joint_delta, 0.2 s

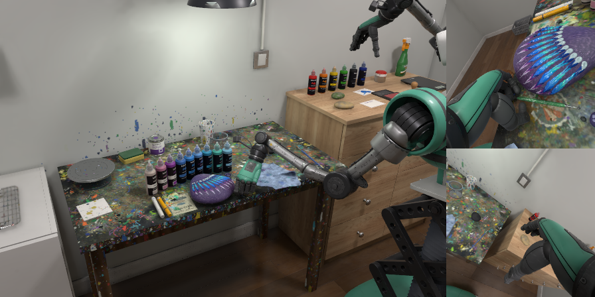R joints 127 8 -63 88 78 -114 75, 425 62 492, 0 0 -100, 100 0 0, 96, tips 15 -12 123, 21 106 124, 4 106 125, -13 107 122, -28 104 102. L joints 31 21 15 78 -25 -106 98, 460 551 -5, 11 7 -99, 58 -82 0, 11, tips 18 -28 106, 18 -66 107, 7 -44 74, -10 -40 66, -21 -39 60. Torso joints 208. Camera -598 1181 812, 79 -41 -45, -46 -89 0

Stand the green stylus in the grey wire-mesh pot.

R500499500498500500499500 L494500499507506504489501t499500501i501500500m500500500l500500500
